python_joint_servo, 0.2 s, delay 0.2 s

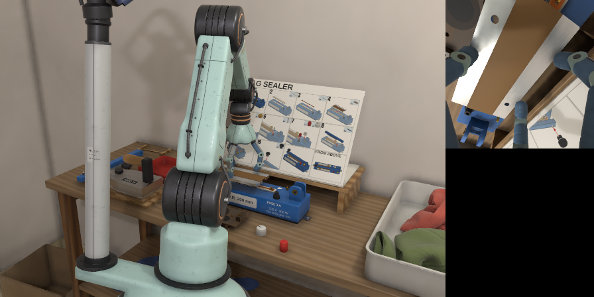R joints -8 15 107 -2 49 20, 432 60 117, -1 0 -100, 98 -19 -1, 90, tips 0 -59 146, 42 27 147, -42 27 147. Torso joints 204. Base. Camera -791 -347 665, 87 33 -35, 35 -94 -1
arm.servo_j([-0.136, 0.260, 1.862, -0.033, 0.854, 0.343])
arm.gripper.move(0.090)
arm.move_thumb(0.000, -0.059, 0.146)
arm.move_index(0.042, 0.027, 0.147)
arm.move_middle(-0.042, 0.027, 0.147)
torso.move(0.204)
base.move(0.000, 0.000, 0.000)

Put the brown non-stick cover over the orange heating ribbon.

arm.servo_j([-0.114, 0.310, 1.815, -0.032, 0.847, 0.320])
arm.gripper.move(0.075)
arm.move_thumb(0.000, -0.054, 0.147)
arm.move_index(0.040, 0.023, 0.146)
arm.move_middle(-0.040, 0.023, 0.146)
